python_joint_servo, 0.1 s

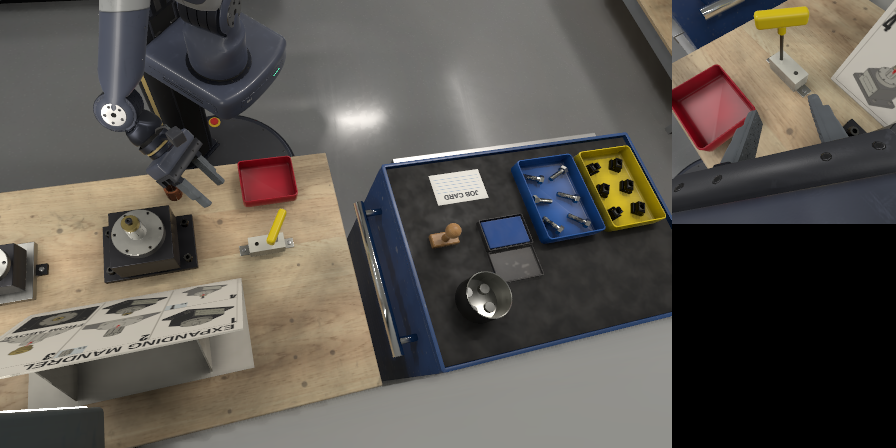R joints 79 32 112 69 54 27, 297 -326 127, 76 3 -65, 25 -94 25, 55. Torso joints 531. Base. Camera 631 -583 936, -9 39 -92, 84 52 14
arm.servo_j([1.370, 0.556, 1.957, 1.210, 0.935, 0.478])
arm.gripper.move(0.055)
torso.move(0.531)
base.move(0.000, 0.000, 0.000)

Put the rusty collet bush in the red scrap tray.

arm.servo_j([1.452, 0.556, 2.020, 1.302, 0.911, 0.450])
